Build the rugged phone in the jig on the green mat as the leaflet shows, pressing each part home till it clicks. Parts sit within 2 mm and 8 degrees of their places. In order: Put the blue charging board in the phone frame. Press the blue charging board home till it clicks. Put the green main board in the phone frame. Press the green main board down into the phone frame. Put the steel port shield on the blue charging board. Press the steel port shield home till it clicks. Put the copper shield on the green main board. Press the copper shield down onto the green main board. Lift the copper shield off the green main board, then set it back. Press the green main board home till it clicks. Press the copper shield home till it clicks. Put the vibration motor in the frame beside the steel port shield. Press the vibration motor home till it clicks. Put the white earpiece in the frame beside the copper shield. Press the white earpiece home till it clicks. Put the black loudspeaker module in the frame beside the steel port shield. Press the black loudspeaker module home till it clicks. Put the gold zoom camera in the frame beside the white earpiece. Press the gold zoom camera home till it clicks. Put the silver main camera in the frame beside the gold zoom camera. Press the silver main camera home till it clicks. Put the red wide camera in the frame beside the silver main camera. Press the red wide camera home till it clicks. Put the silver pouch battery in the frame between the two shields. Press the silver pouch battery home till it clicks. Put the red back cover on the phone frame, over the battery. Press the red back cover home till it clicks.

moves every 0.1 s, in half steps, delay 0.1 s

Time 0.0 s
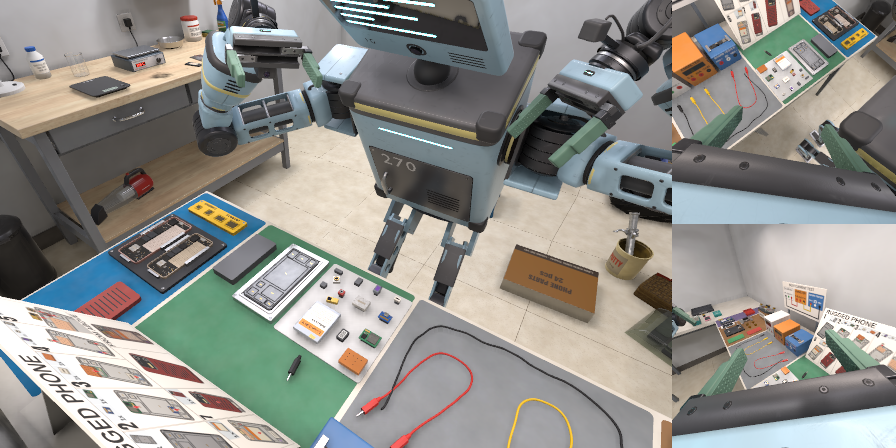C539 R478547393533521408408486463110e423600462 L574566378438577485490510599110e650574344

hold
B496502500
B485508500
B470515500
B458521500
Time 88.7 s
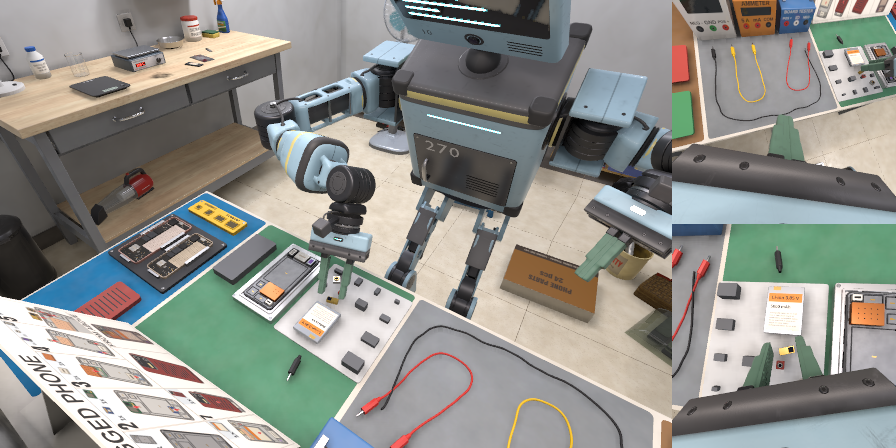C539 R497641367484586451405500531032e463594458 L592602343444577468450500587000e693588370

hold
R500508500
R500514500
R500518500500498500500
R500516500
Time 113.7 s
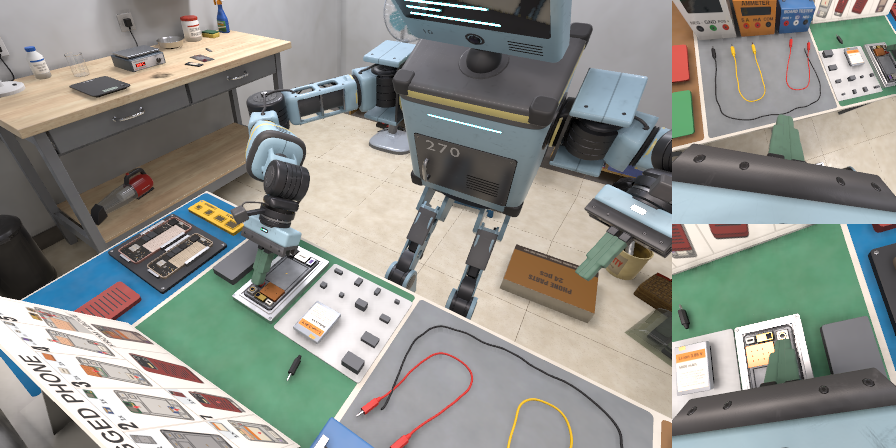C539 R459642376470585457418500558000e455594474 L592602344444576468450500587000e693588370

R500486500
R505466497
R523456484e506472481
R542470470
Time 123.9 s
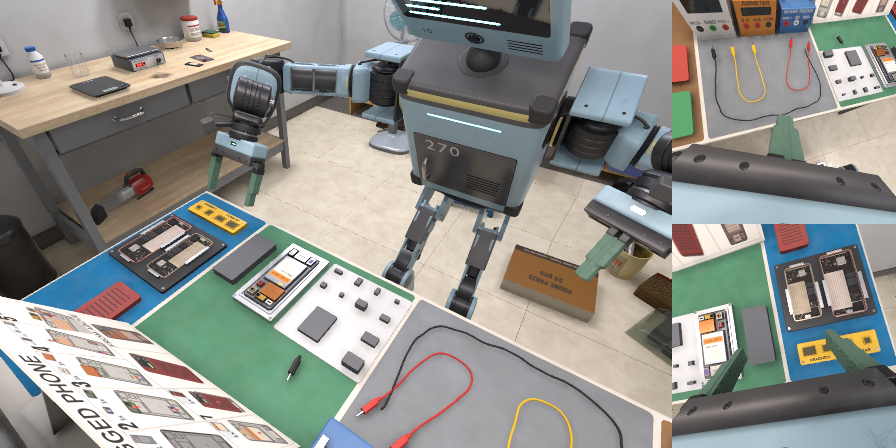C539 R440618418471586459418500557110e451584517 L592602343444577468450500587000e693588370

hold
B501499500
B506495500
B516488500
B528480500
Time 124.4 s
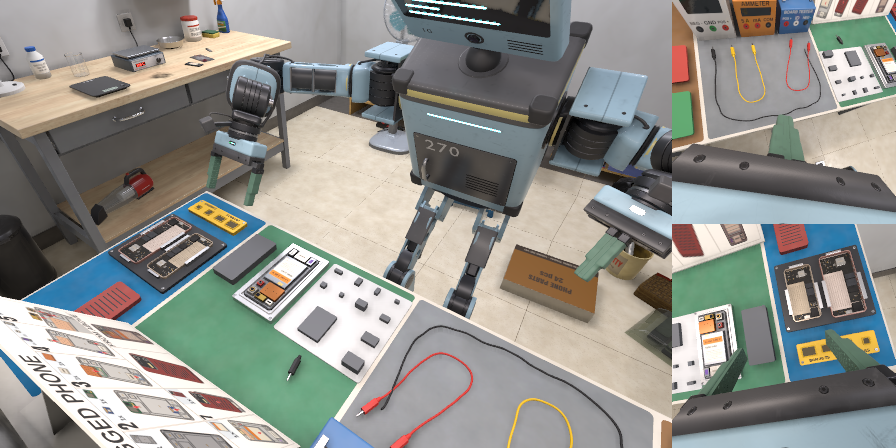C539 R438617418471586459418500557110e447584516 L590602343444576468450500587000e690588369

B537474500
B542470500
B543469500
B539471500
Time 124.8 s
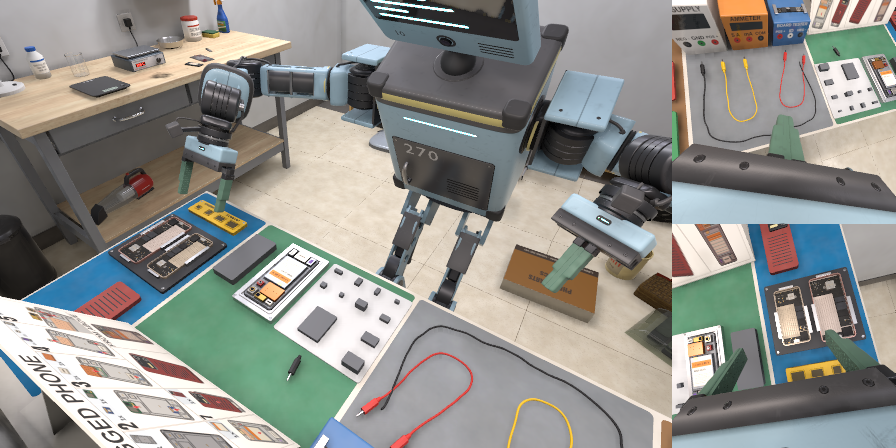C539 R419618411471587459418500557110e427584508 L571602336444577468450500587000e670588362

B533476500
B525482500
B514490500
hold
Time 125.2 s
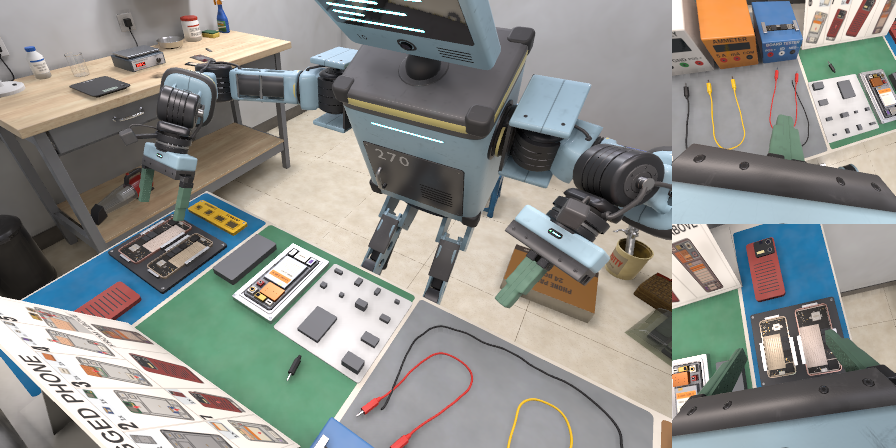C539 R403619405472587459418500557110e414584504 L555602330445577468450500587000e657588358

hold
hold
hold
hold
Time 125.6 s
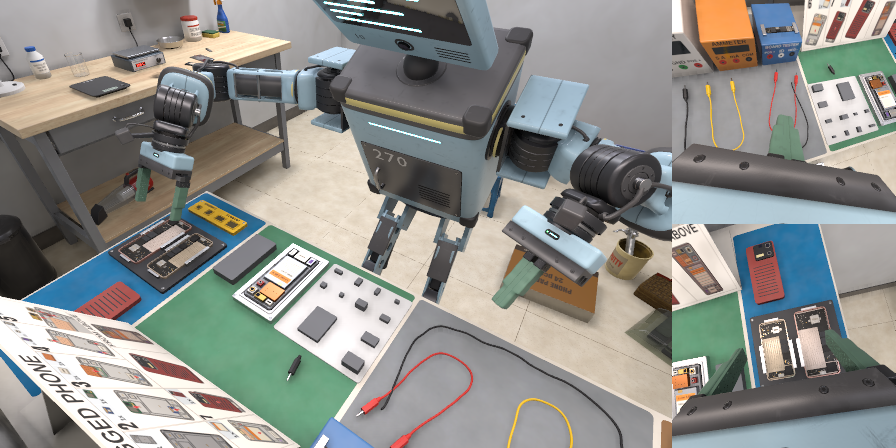C539 R404618405471586459417500557110e415584504 L556602331444576468450500586000e658588358

hold
hold
R495504489
R485508476
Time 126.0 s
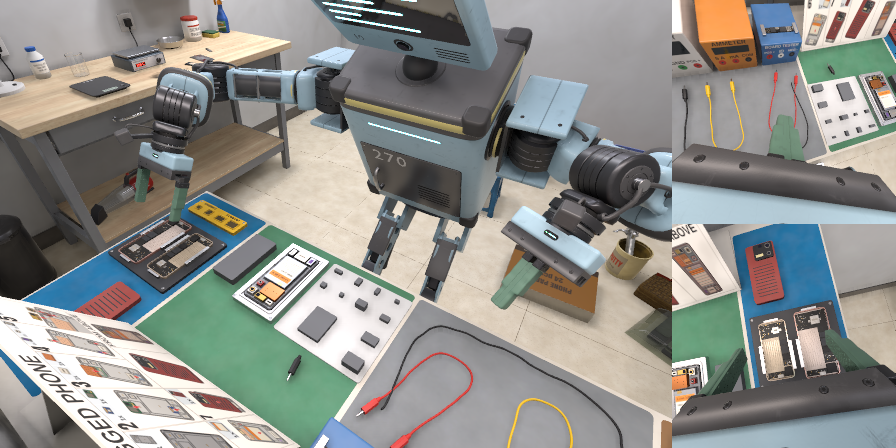C539 R404618405471586459418500557110e414584503 L556602331444577468450500587000e657588358

R471518457
R460524437
R451528422
R447528415
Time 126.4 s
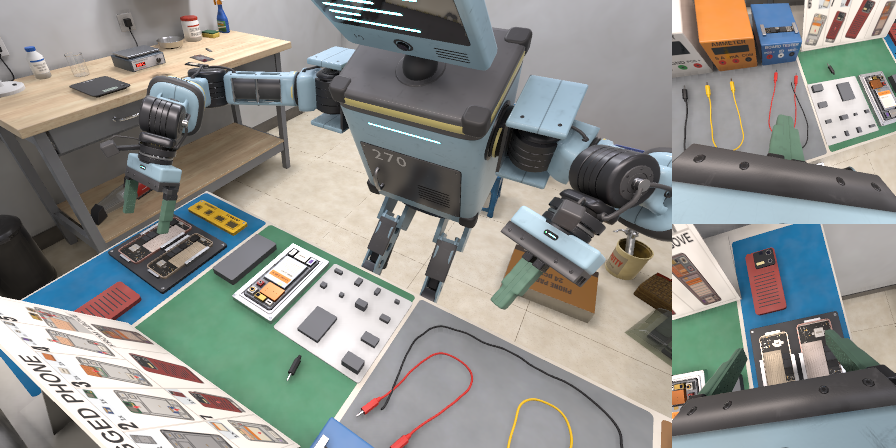C539 R397622394472587459418500557110e413586491 L556602331444577468450500586000e657588358

R446530414e506506412
R446530414
R448528417500500503500
R451530422
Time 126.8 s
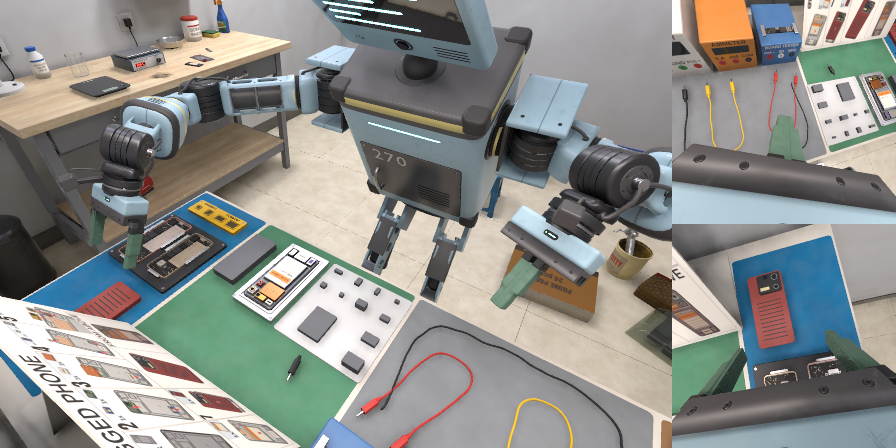C539 R385629376472587459417500556110e416588471 L556602331444577468450500586000e657587358

R461528435
R468530449
R477526465
R487520478
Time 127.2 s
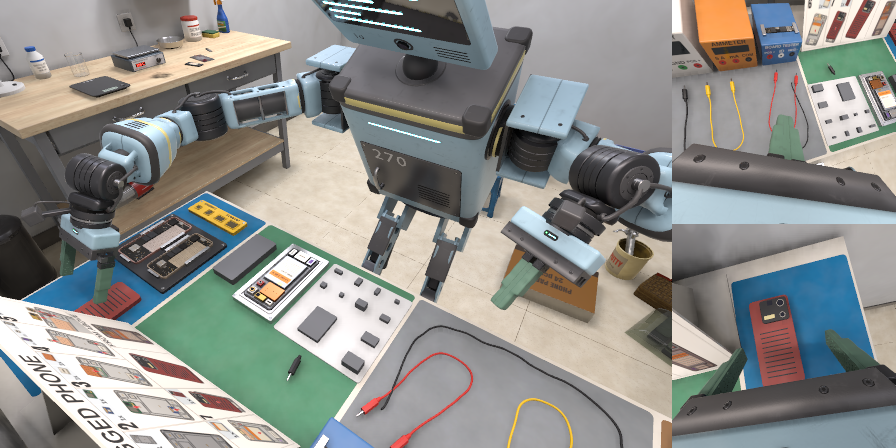C539 R378636363472587459417500556110e421590456 L556602330444577468450500586000e657587358

R493512490
R498504497
hold
hold
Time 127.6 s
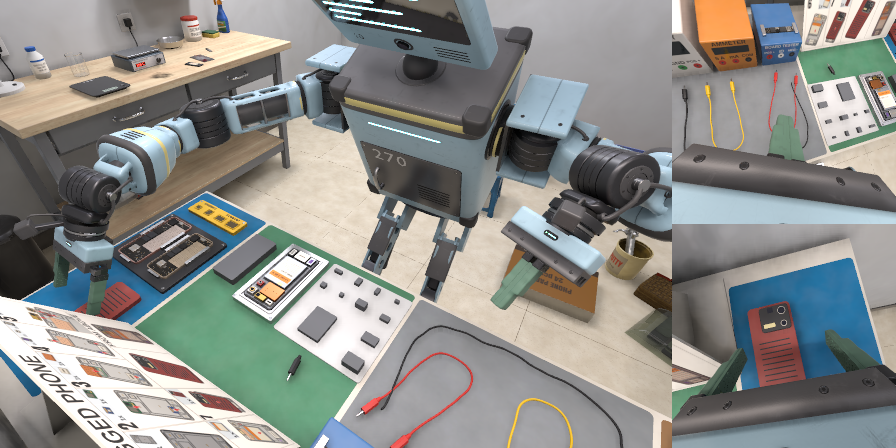C539 R376638361472587459417500556110e422591455 L556602331444577468450500587000e657587358

R503506493
R505514489
R505520489500498500500
R503520493
R500520497
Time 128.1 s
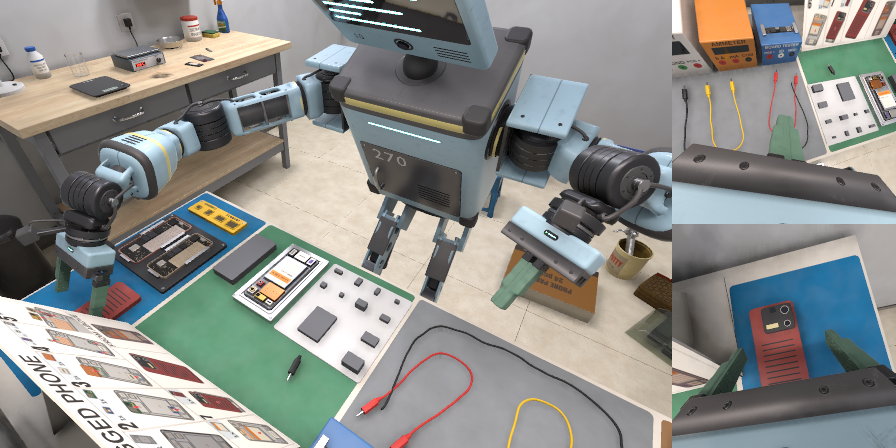C539 R377641359472587459417500556110e423592453 L556602330444577468450500587000e657587358

R500520500
R500518500
R500518500
R500516500
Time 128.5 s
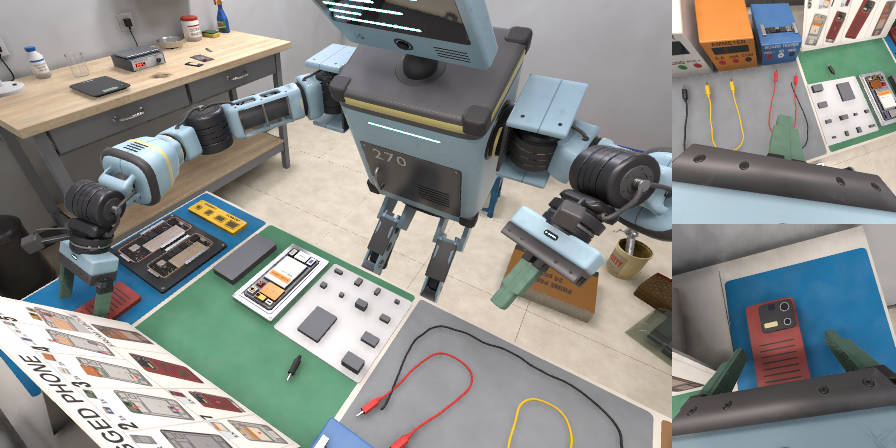C539 R377645359472587459417500556110e424594452 L556602330444577468450500587000e657587358

R500514500
hold
hold
R500500500500500500465
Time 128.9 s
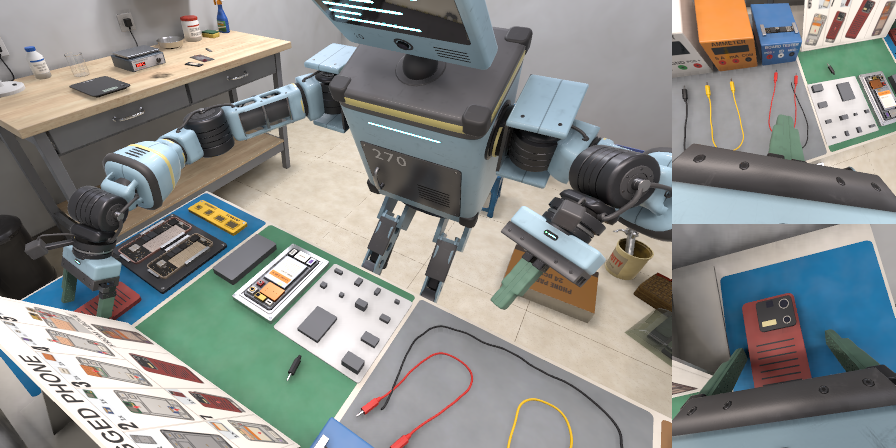C539 R377647359472587458417500556110e424595452 L556602330444577468450500587000e657587358

hold
hold
hold
hold
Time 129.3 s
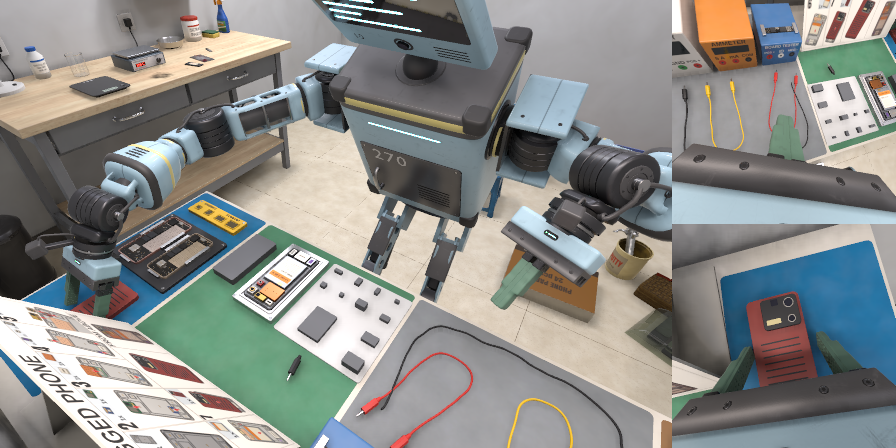C539 R377647359472587458417500556078e424595452 L556602330444577468450500587000e657587358

hold
hold
R500500500500500500495
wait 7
R501502502
hold
hold
R500502500
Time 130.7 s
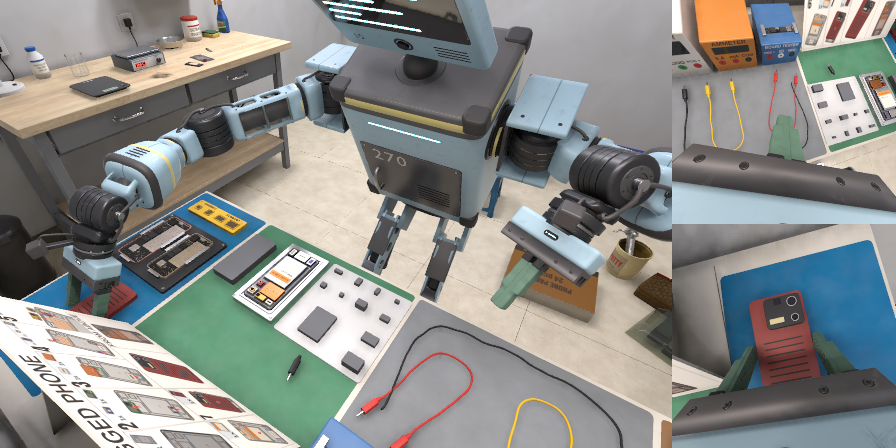C539 R377647359472587458417500556078e424595452 L556602330444577468450500587000e657587358

R500500500
R500490500
R500474500
R502454499
R501442502
R504440509
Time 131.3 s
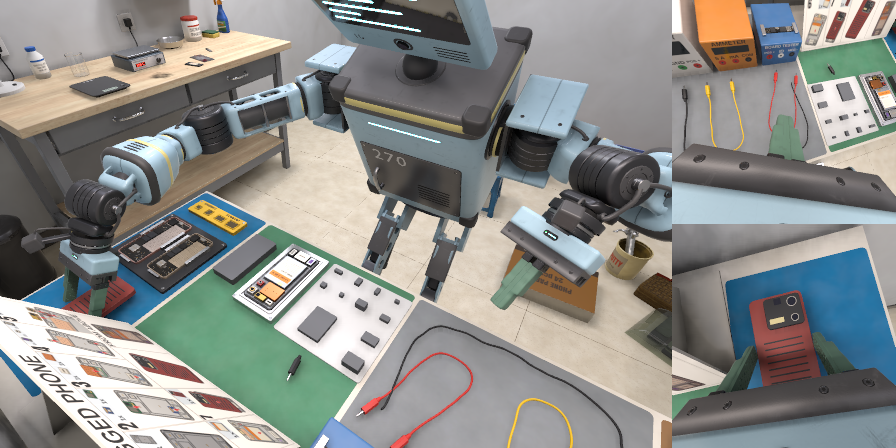C539 R378640359472587458417500556078e423592453 L556602330444577468450500587000e657587358

R510446520
R522464541
R534480564
R544492582
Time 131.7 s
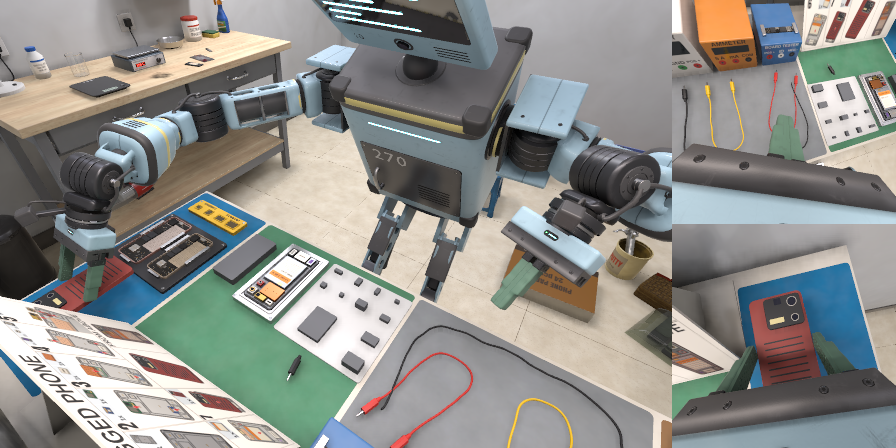C539 R381631365472586458417500556078e418588465 L556602330444577468450500587000e657587358

R548498591e474492607
R550500594
R552502593500500497500
R560500585
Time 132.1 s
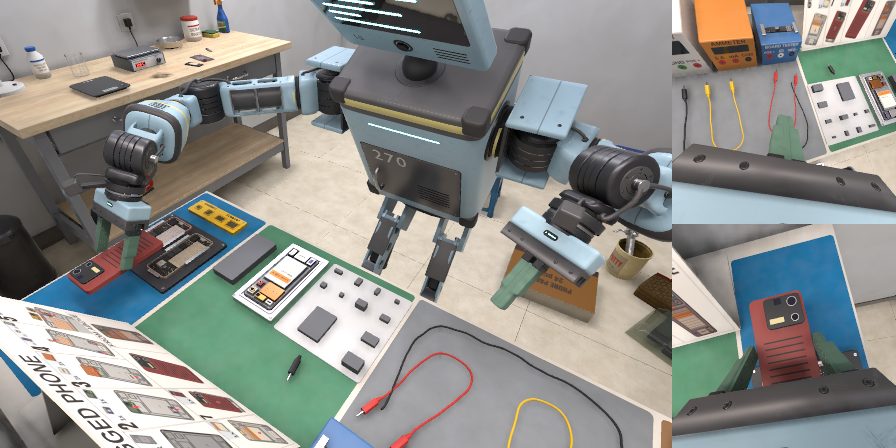C539 R391630385471586458417499556078e414588487 L556602330444577468450500587000e657588358

R571502575
R586502554
R598504531
R605506506502500499500
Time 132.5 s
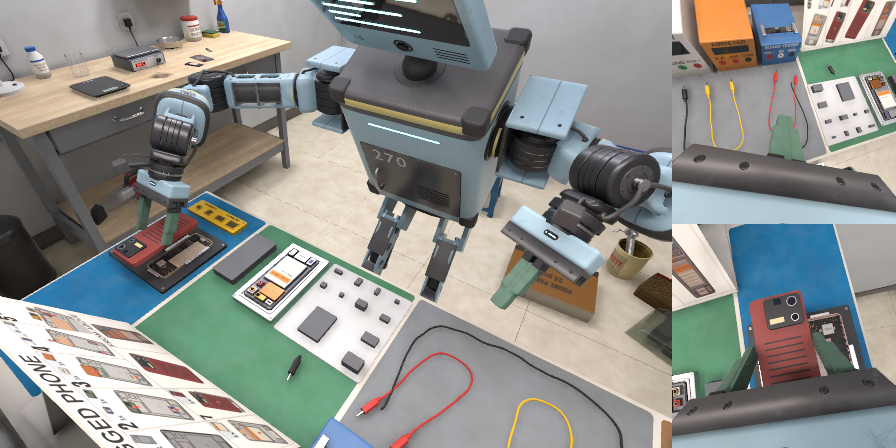C539 R407629399471586458417500556078e414588499 L556602331444577468450500587000e657588358

R607506488e498498460
R605506479e498498445
R606506476502502499500e500502431
R606508476e503504424
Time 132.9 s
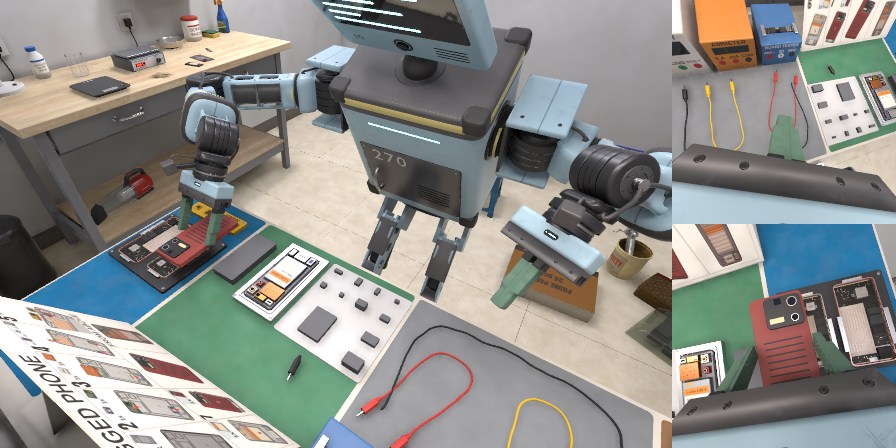C539 R429631397471586459417500556078e414588488 L556602330444577468450500587000e657588358

R605504474
R604506477
R600506478
R588512482
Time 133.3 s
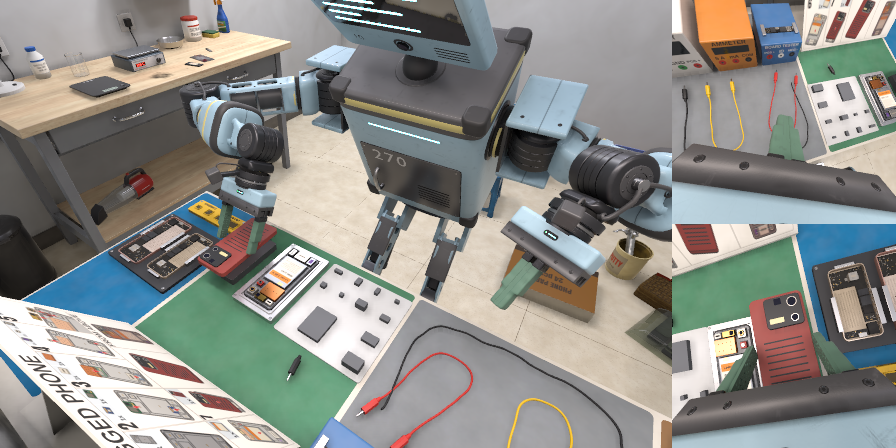C539 R452632392471587459418500557078e416590469 L556602330444577468450500586000e657588358

R568518486e522506435
R540524491
R517526496
hold
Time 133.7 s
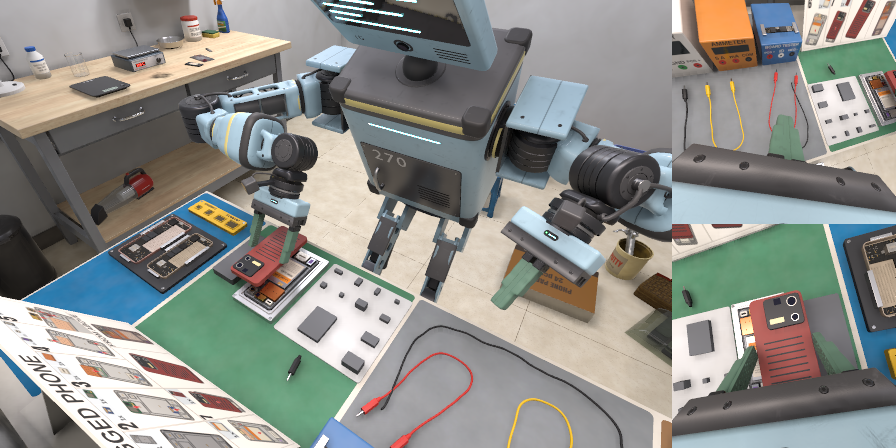C539 R464636389471587459418500557078e420592460 L556602330444577468450500587000e657588358

R498506501
hold
hold
R507502490500502500500
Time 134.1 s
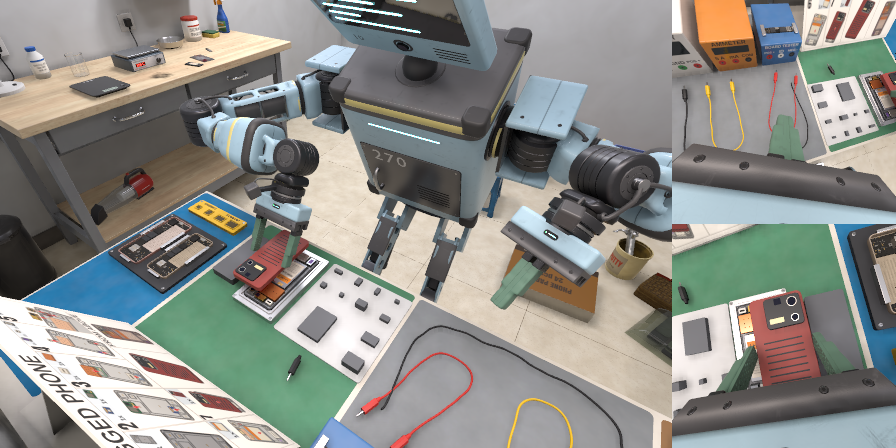C539 R464637389471587459418500557078e419592460 L556602330444577468450500587000e657588358

R516504481
R522506472
R522508469
R519512474
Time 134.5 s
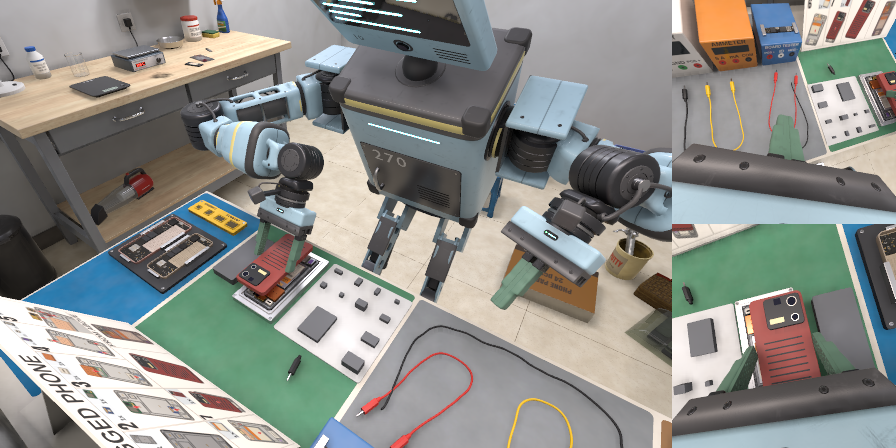C539 R467638385471587459418500558078e423594454 L556602330444577468450500586000e657588358

R513514483
R507516493
R503514498
R500510500
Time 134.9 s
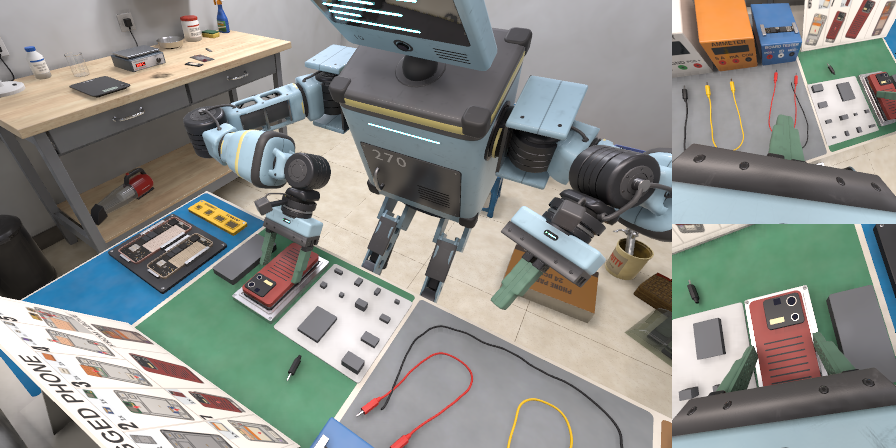C539 R470641382471587459418500558078e424596451 L556602330444577468450500587000e657588358

R500504500500502500510
R500500500500500500505
R500500500500500500500
hold
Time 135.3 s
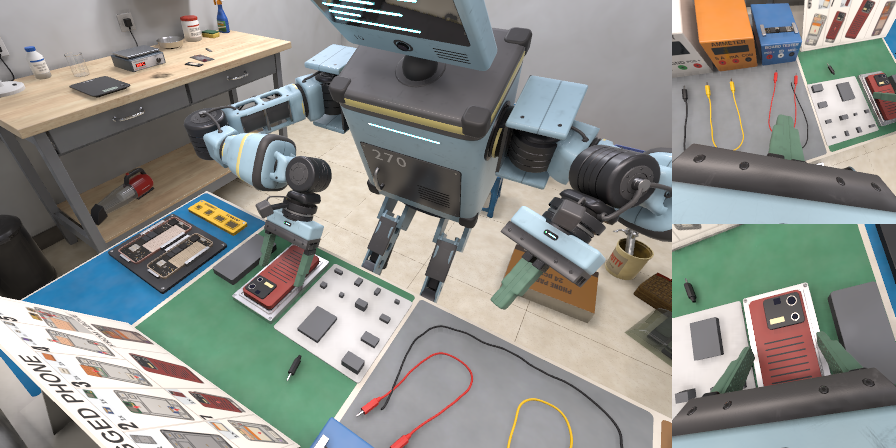C539 R470642382471587459419500558083e424596451 L556602330444577468450500587000e657588358

hold
R500492500
R500484500
hold
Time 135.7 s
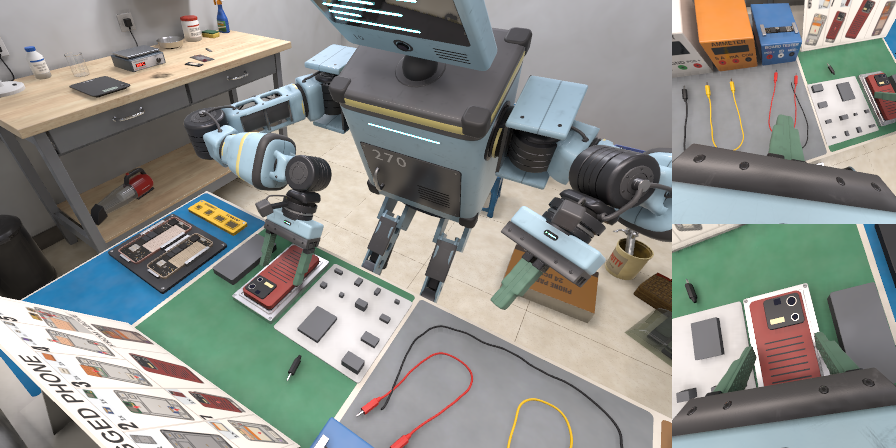C539 R470640382471587459419500558083e424595451 L556602330444577468450500587000e657588358

R500494500
hold
R500500500500500500476
hold
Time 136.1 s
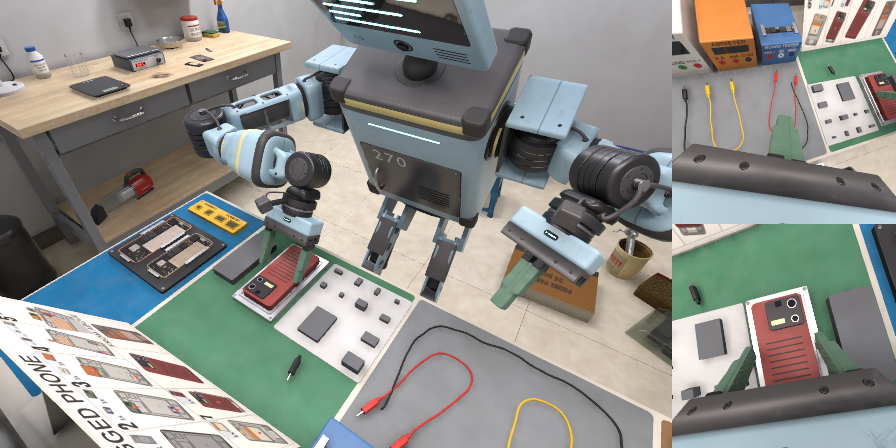C539 R470640382471587459419500558080e424595451 L556602330444577468450500587000e657588358

hold
hold
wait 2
R500504500
R500510500
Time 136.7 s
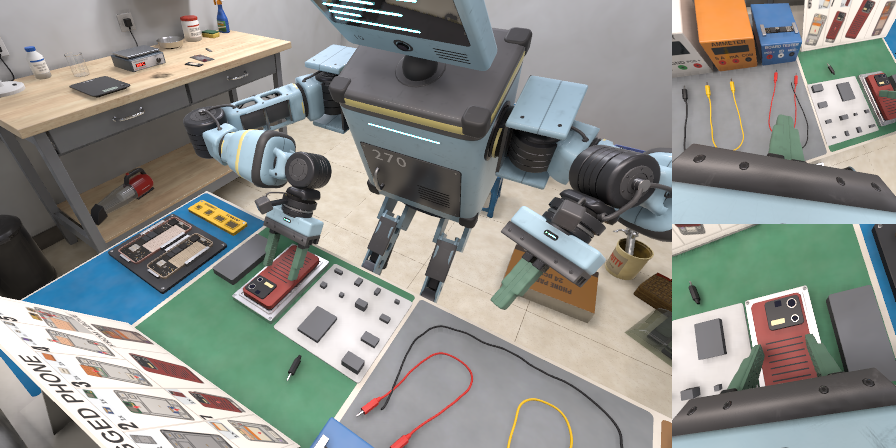C539 R470640382471587459419500558059e424595451 L556602330444577468450500587000e657588358

R497516500
R497520500e500502503
R497526500
R497532500
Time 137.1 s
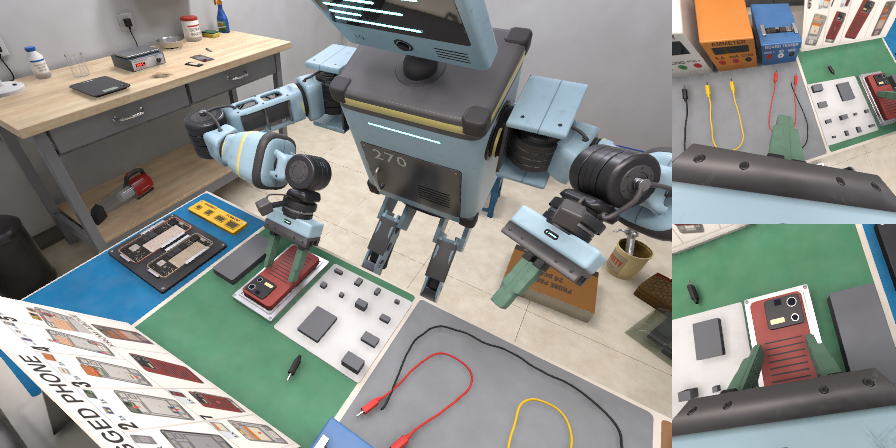C539 R470641382471586458419500558059e424595451 L556602331444576468450500587000e657587358

R497534500
hold
hold
R497522500
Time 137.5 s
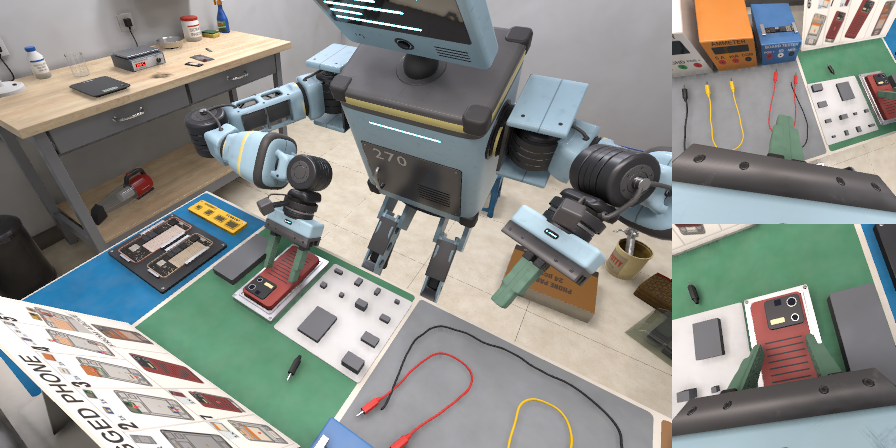C539 R470641382470585458419500558059e424595451 L556602331444576468450500587000e657587358

R497508500
R500484503
R503458508
R515442521
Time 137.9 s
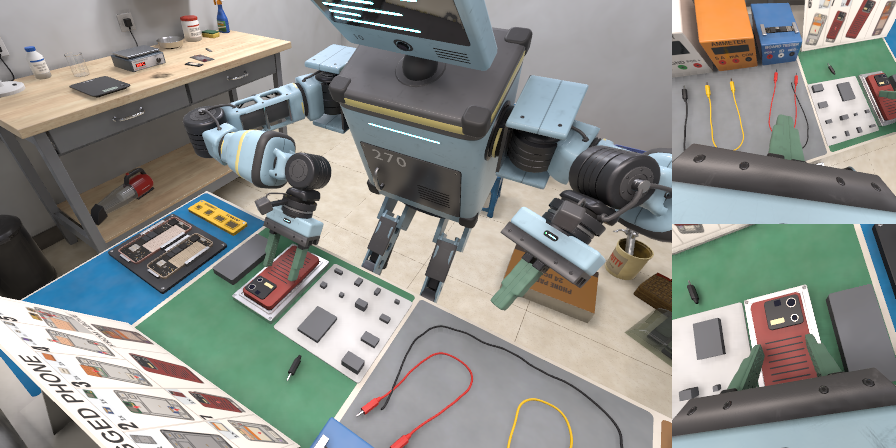C539 R470637382471587459419500558059e424593451 L556602330444577468450500587000e657588358

R527442537
R539442551e501460492
R547440562500500500540e503430490
R547444565502500499540e508406494
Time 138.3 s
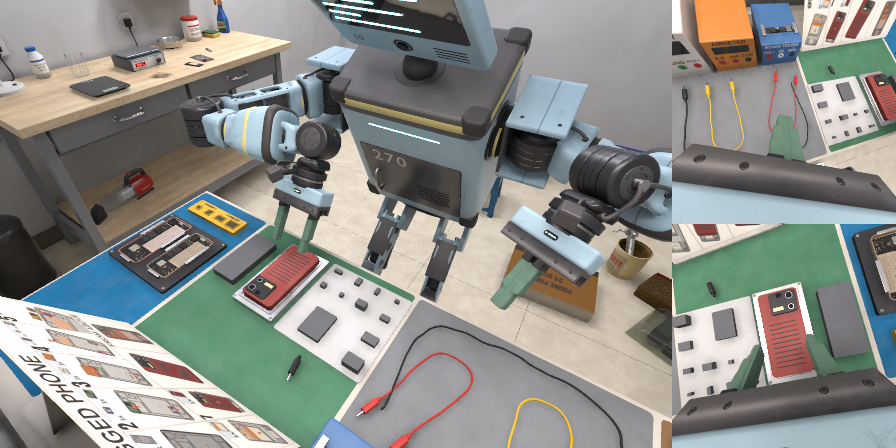C539 R477625393471586459419500558065e424584450 L556602330444577468450500587000e657588358

R543448560502500499540e511406495
R533464546502500499530e513428498
R521480529e509458499
R508488511e509478499
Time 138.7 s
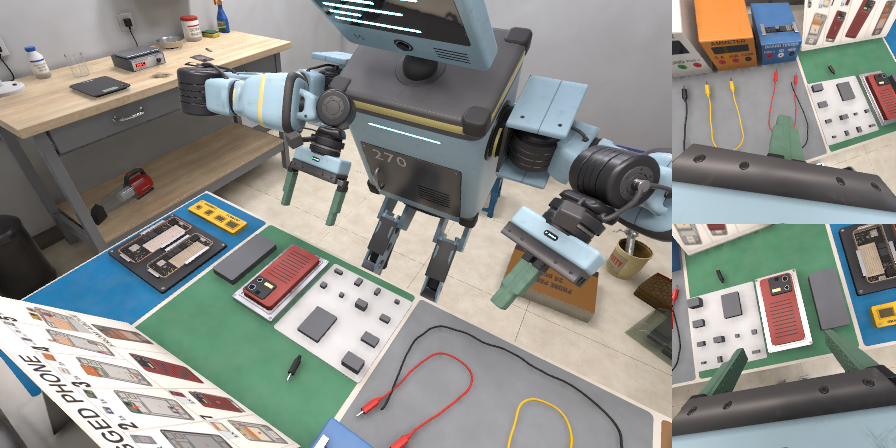C539 R484617403471587459419500558110e426568449 L556602330444576468450500587000e657587358

hold
R500502500
hold
L500500500500500500540
